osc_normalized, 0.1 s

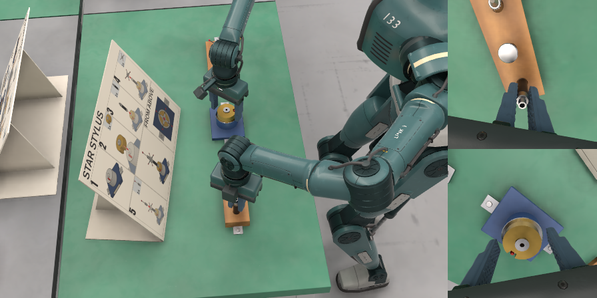R 492 8 61, 0 0 -100, 78 -62 0, 66. L 487 303 60, 0 0 -100, -88 48 0, 15. Base. Camera 536 1061 1310, -2 -59 -80, -100 6 -2

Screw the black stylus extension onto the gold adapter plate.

[-0.003, -0.003, 0.036, 0.041, -0.030, 0.014, -0.20, 0.000, 0.000, 0.053, 0.000, 0.000, 0.000, 0.79, 0.000, 0.000, 0.000]
